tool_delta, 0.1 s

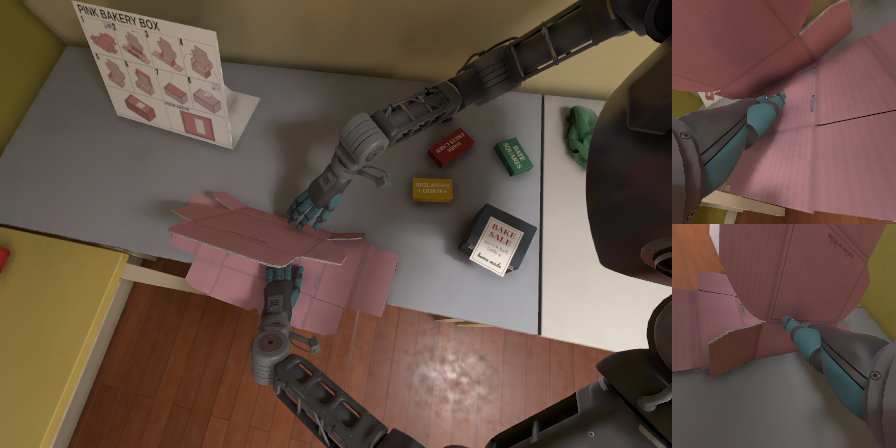R -69 705 279, 5 100 3, -89 6 -45, 28, tips 55 104 74, 27 142 99, 5 153 102, -18 145 98. L -184 789 77, -4 99 13, 15 14 -98, 30, tips 55 -104 74, 26 -143 96, 3 -154 101, -18 -145 97. Base. Camera 1545, -8 95 31, 100 9 0

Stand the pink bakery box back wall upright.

R500499501500500500501t500500500i499503496m500500500r500500500 L504503507495501501485i500500500m503513513r500500500 B500500500
